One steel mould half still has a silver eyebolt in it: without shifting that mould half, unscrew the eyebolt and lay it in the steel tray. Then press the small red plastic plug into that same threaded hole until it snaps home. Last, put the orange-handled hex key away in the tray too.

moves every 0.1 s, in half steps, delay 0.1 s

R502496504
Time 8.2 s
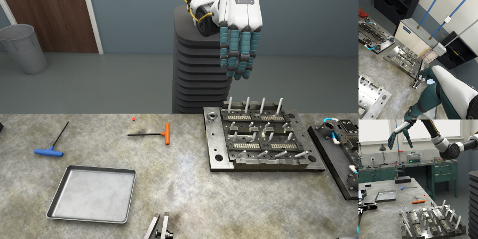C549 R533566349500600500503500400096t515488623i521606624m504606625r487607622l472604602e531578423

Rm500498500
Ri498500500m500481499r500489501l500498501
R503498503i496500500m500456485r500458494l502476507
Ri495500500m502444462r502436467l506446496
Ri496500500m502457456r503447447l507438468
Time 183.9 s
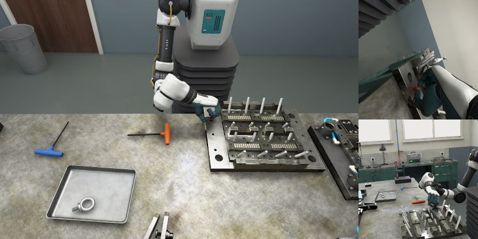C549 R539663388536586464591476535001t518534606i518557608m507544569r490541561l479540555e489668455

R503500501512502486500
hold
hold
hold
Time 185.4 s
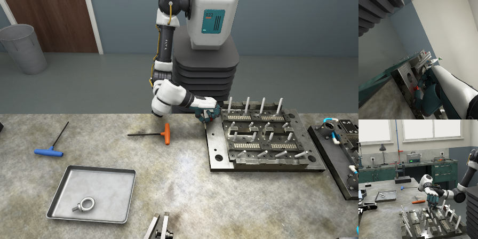C549 R540664388542585469589467532001t517534606i518557608m507544569r490541561l479540555e487668456

hold
hold
R503498503497500499500
R502498504495500498500
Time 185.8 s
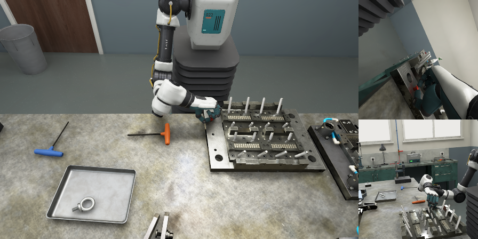C549 R540664388542585469589467532001t518534606i518557608m507544569r490541561l479540555e488668456

hold
R501496502
hold
hold
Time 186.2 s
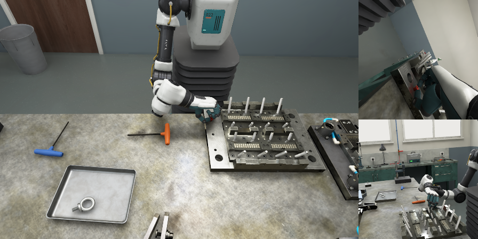C549 R540664388543584468589467533001t518534606i518557608m507544569r490541561l479540555e487669457

hold
hold
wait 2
R503498501497500499500
R503498501497500497500
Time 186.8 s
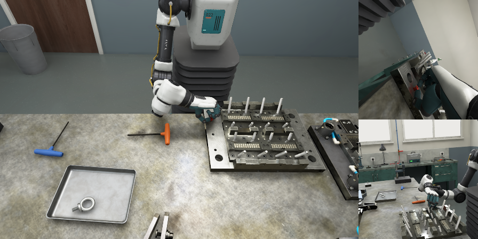C549 R540664388543584468589467533001t518534606i518557608m507544569r490541561l479540555e487669457

hold
hold
hold
hold
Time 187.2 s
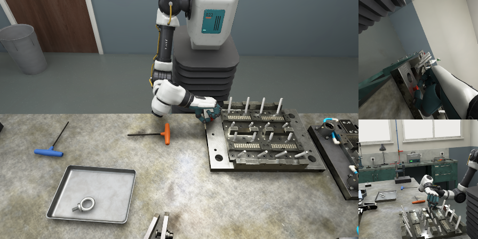C549 R540664388544583466588466533001t518534606i518557608m507544569r490541561l479540555e487669457

R503498501497500499500
hold
R502498504497500497500
hold
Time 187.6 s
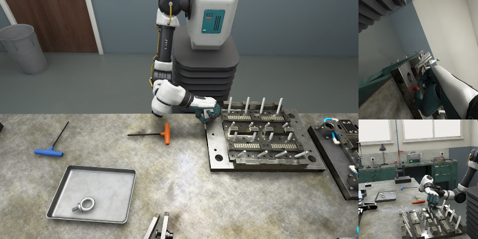C549 R540664388545583466588466534001t518534606i518557608m507544569r490541561l479540555e487669458

hold
hold
R503498501
hold
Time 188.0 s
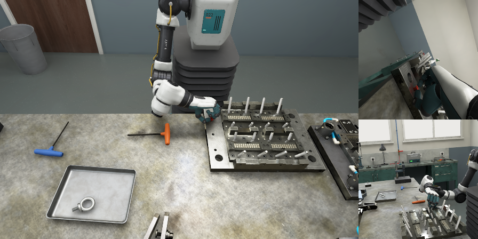C549 R540664388545582465588466534001t518534606i518557608m507544569r490541561l479540555e487669458

hold
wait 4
R501498502
hold
hold
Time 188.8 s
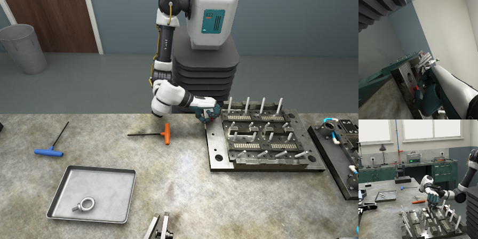C549 R540664388546582465588466534001t518534606i518557608m507544569r490541561l479540555e487669458

hold
hold
R501500502
hold
hold
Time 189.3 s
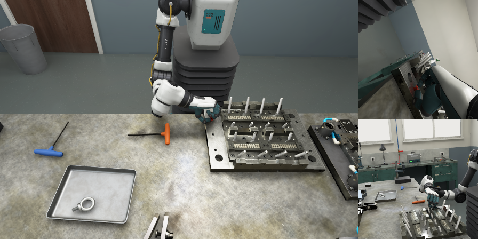C549 R540664388546582465588466534001t518534606i518557608m507544569r490541561l479540555e487669458

hold
R501498502499500498500
R501498502498500496500
R501498502498500494500
R501498502498500494500
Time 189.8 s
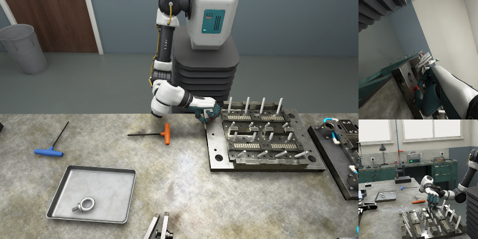C549 R540664388546581465587465534001t517534606i518558608m507544569r490541561l479540555e486669459

hold
hold
hold
hold
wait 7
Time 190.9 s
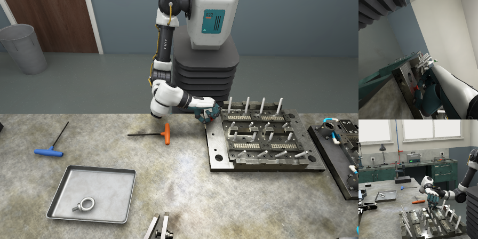C549 R540664388548580464586463534001t517534606i518558608m507544569r490541561l479540555e486670459

hold
hold
R501496502
hold
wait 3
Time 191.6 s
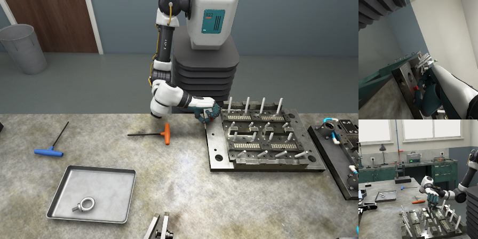C549 R540664388548580464586463534001t517534606i518558608m507544569r490541561l479540555e486670459

R501498502499500498500
R501498502498500496500
hold
hold
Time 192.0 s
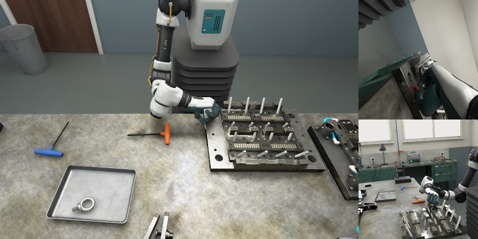C549 R540664388549579464586462534001t517534606i518558608m507544569r490541561l479540555e485670460

hold
hold
R501500502
hold
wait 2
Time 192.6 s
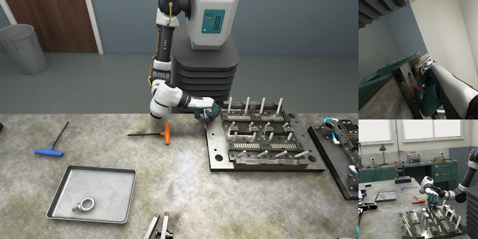C549 R540664388550579464586462534001t517534606i518558608m507544569r490541561l479540555e485670460

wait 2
R503498501
hold
R503496501
hold
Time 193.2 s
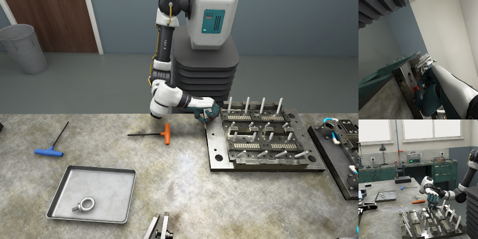C549 R540664388550579464586462534001t517534606i518558608m507544569r490541561l479540555e485670460

hold
hold
hold
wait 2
R503496503
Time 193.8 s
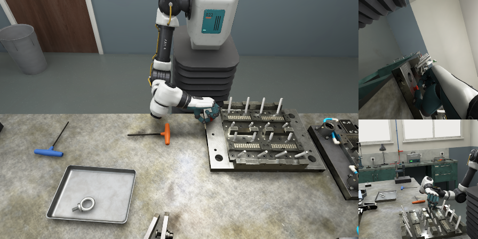C549 R540664388550579464586462534001t518534606i518557608m507544569r490541561l479540555e485670460

hold
hold
R503496501
hold
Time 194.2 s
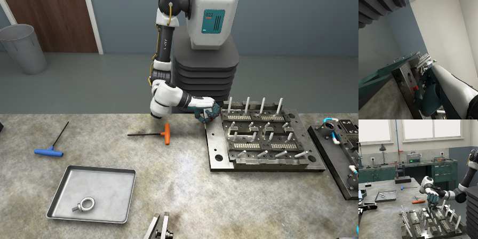C549 R540664388550579464586462534001t517534606i518557608m507544569r490541561l479540555e486670460

hold
hold
R501498502
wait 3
R503498501500498496500
R501498502501498493500
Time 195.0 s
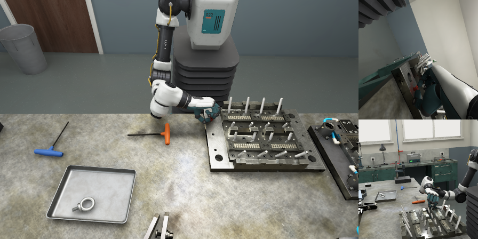C549 R540663388550579464586462534001t518534606i518557608m507544569r490541561l479540555e486670460

R500498500503500492500
R500498500501500493500
hold
hold
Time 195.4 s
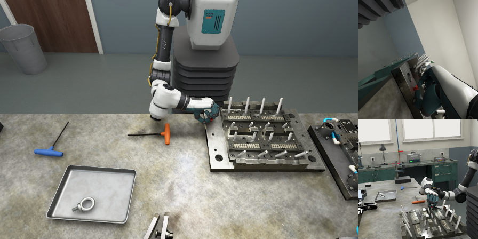C549 R540663388554576465583457535001t518534606i518557608m507544569r490541561l479540555e485670460

hold
R502496504
hold
hold
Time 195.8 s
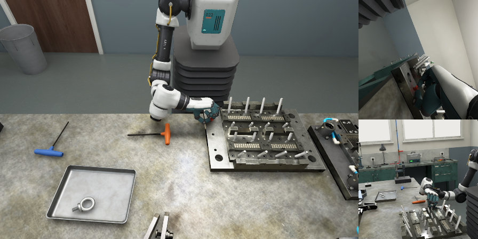C549 R540663388554576465583457535001t518534606i518557608m507544569r490541561l479540555e485670460

R502498504
hold
hold
hold
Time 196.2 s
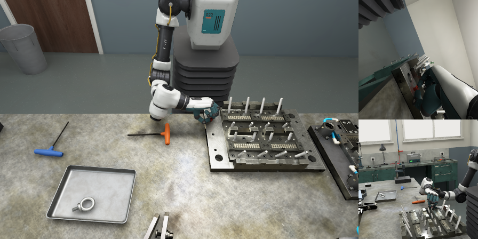C549 R540663388554576465583457535001t518534606i518557608m507544569r490541561l479540555e485670460

hold
R502498504
hold
hold
hold
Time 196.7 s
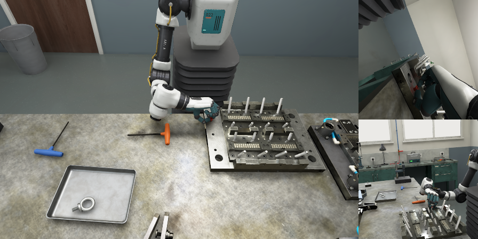C549 R540663388554576465583457535001t517534606i518557608m507544569r490541561l479540555e485670461

R501496502
hold
hold
R501498502
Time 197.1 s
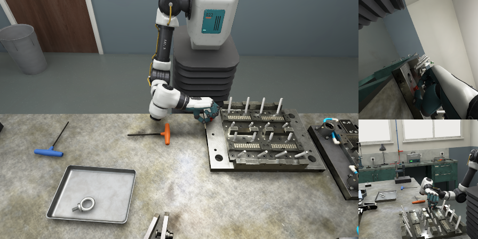C549 R540663388554576465583457535001t517534606i518557608m507544569r490541561l479540555e485670461

hold
hold
hold
hold
R501498502
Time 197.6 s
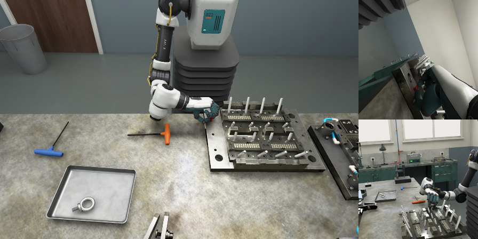C549 R540663388554576465583457535001t518534606i518557608m507544569r490541561l479540555e485670461

hold
hold
R501498502i501497498
hold
hold
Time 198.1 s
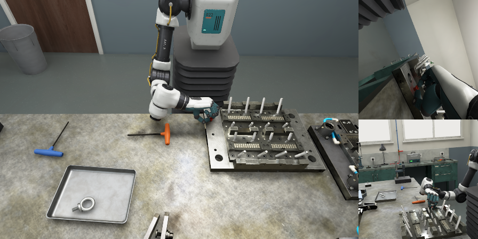C549 R540663388554576465583457535001t518534606i518558608m507544569r490541561l479540555e485670461

R501500502
hold
hold
hold
